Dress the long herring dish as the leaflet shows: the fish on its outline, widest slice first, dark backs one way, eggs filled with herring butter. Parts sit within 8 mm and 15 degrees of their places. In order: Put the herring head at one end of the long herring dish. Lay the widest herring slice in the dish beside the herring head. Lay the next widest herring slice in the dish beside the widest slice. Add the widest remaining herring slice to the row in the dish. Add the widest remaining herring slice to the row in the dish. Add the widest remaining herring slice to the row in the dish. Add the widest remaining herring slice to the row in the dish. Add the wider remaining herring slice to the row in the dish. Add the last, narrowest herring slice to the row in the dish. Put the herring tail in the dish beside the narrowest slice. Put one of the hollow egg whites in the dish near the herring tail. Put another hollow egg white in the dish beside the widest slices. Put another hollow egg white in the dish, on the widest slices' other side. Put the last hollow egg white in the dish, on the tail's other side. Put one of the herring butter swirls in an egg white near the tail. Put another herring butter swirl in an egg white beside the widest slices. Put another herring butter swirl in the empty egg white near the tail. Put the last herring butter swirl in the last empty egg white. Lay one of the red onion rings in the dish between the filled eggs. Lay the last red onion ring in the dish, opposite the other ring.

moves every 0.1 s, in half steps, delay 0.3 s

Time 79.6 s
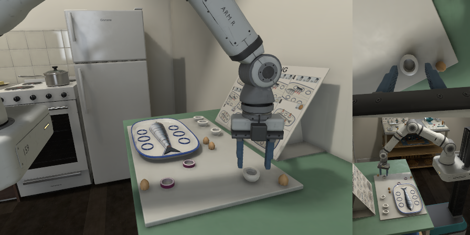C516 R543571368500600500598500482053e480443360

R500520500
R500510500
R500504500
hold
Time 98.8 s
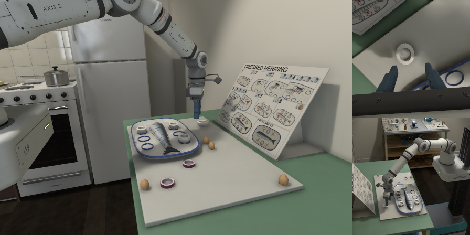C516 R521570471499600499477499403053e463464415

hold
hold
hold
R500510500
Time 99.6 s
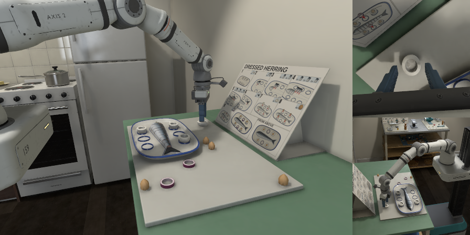C516 R524572472500600500475500403053e464468416

R500510500
R500504500
hold
hold
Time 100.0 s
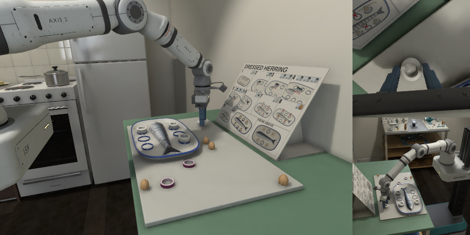C516 R524577472500600500475500403040e464472416

R500502500499500498497
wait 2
R499490498
R499474498
R500454500
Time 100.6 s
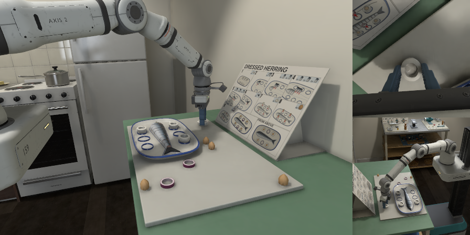C516 R524577472500600500475500403039e464472416

R495442496500502500500
R480440480500512500500
R457446457501524502500
R432464431501536502500
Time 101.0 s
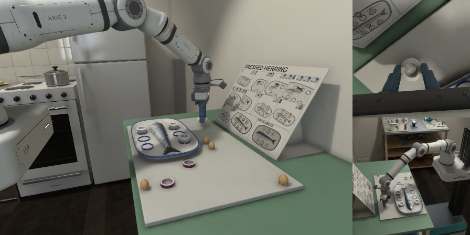C516 R524572472500600500475500403039e464468416

R414482415500546500500
R405496409498550501500
R404498408498552501500
R405500406498552501500
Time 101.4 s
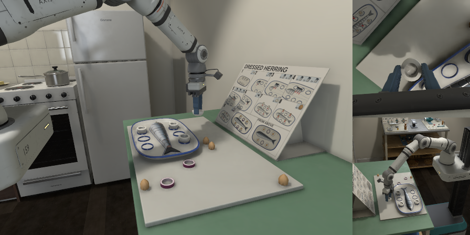C516 R516562465500600500461501408039e459450411

R404502405500552500500
R405504406501552502500
R407508408500550503500
R414516415500546503500
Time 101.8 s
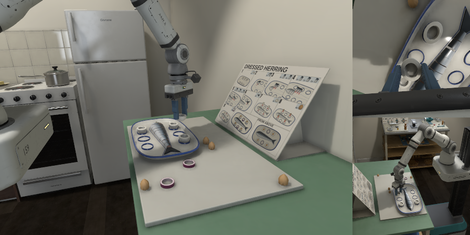C516 R495561444501600500428500431039e450428402

R423524423498542501500
R443524443498532501500
R462518464498520501500
R482508483500510500500
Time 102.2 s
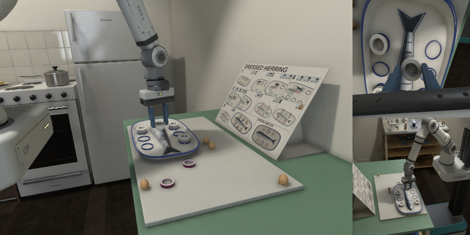C516 R477563426500600501409501459039e445420397

R492502493
hold
hold
hold
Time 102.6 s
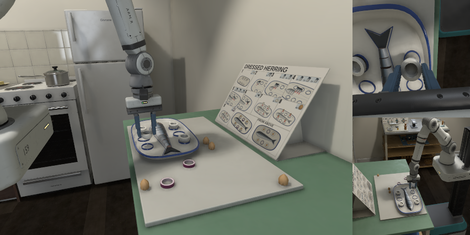C516 R470566419500600500404500472039e445419396

R500512503
R500526503500498500500
R500534503
R500532500
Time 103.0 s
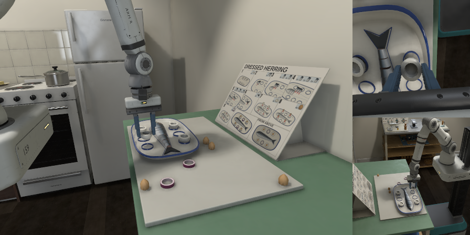C516 R470566419500600500404500472039e445419396

R500524500
R500516500
R500510500
R500506500500500500509
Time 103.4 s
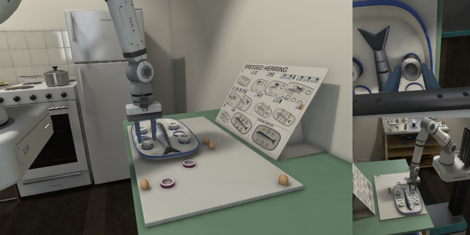C516 R470573419500600500404500471039e448424399

hold
hold
hold
hold
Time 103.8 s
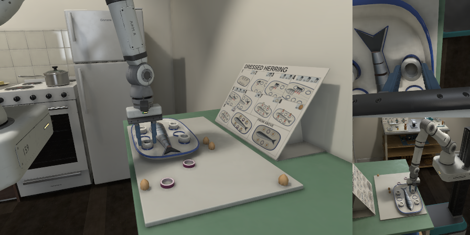C516 R470574419500600500404500471042e449426400

hold
R500492500
R500484500
R499474498
R499466496500500500487
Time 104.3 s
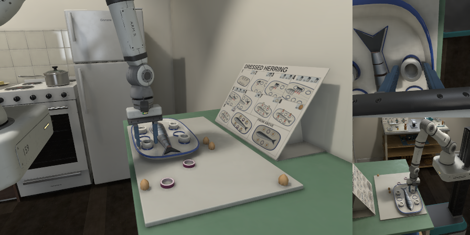C516 R470575419500600500404500471048e449426401

R502456473
R505452444
R509466410
R512484390
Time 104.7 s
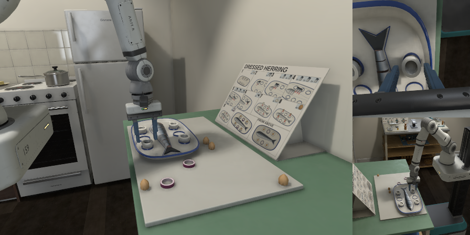C516 R470570419500600500404500471048e447422398

R513498379
R515500378
R513504376497498500500
R513510379
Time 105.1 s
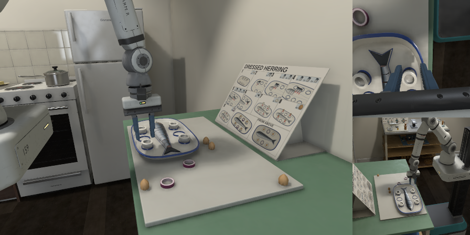C516 R472563403500600500404500471035e447415386

R511520386
R510528399
R509528423
R507520450
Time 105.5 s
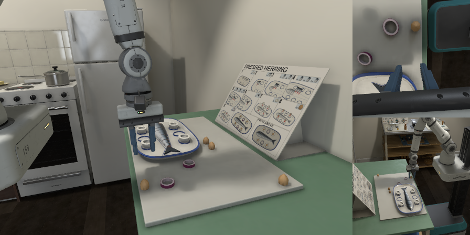C516 R474564379500600500405500470035e453414371

R505510476
hold
hold
hold
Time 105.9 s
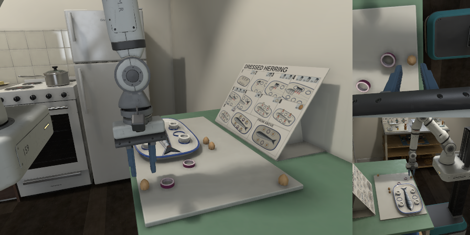C516 R476569363500600500404500470035e460417360

R498510501
R498520504
R498528504
R500528503500500500485
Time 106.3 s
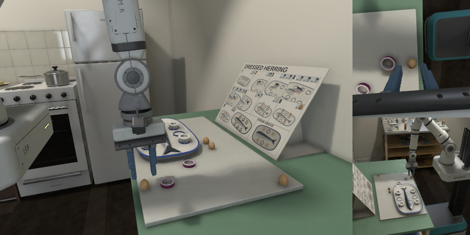C516 R476569362500600500405500470035e461418359

R498522501
R500512500
R500506500
R499502498
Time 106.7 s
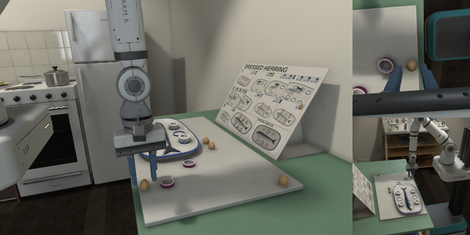C516 R476575362500600500405500470035e466423361

hold
R499500498500500500500
R500500500
hold
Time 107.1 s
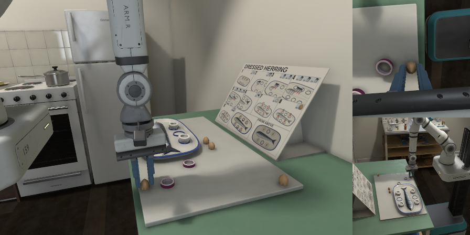C516 R476576363500600500405500470021e466423361

hold
R500490500
R500476500
R497460500
R498448504
R495444526
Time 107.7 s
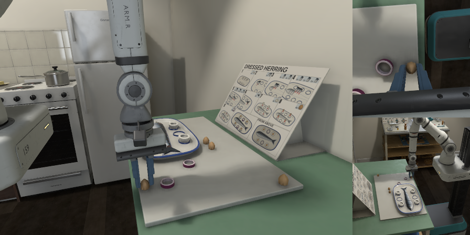C516 R476575362500600500405500470021e466423361

R494448555
R490466589
R488482610
R489496620
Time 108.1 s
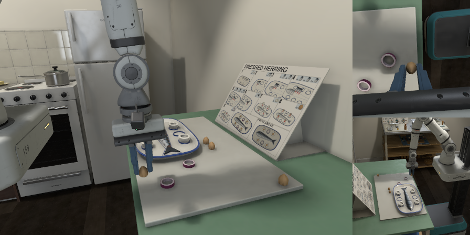C516 R475565366500600500405500470021e454413363

R488498623
R487500624
R487502621
R489504614503500500500
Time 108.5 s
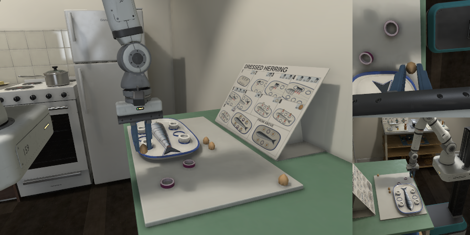C516 R473561387500600499405500470021e448412378

R491504600
R492504575
R495502549
R498502524
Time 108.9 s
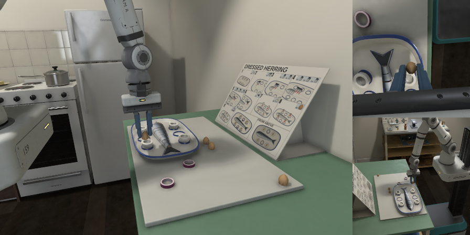C516 R471562411500600499405500470021e443415391

R499500508
hold
hold
hold
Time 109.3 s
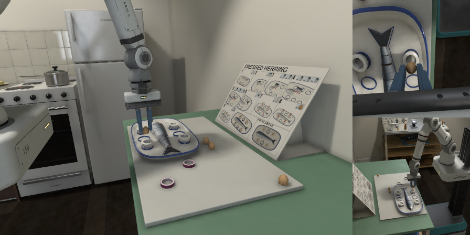C516 R470562419500600500405500470021e442416395

R502516499
R503530500
R503540500
R500538500
R499530498
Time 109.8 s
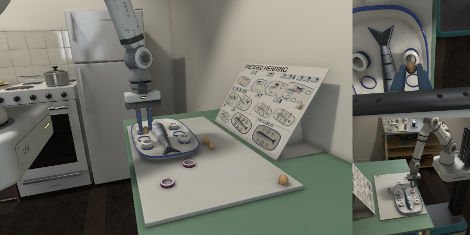C516 R470564419500600500405500470021e444419396

R500520500
R500510500
R500506500500500500509
hold
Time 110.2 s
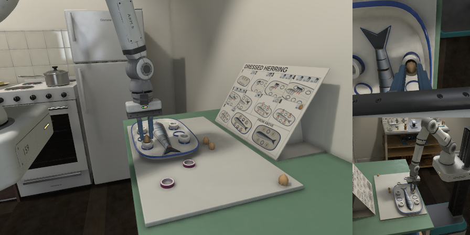C516 R470570419500600500405500470021e447423399

hold
hold
hold
hold
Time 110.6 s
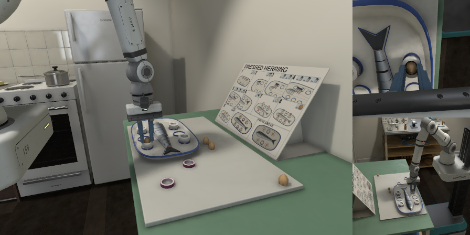C516 R470572420500600500405500470029e448424399

R498490501
R497480500
R499466498
R503456498500500500505
R526448498500496500500
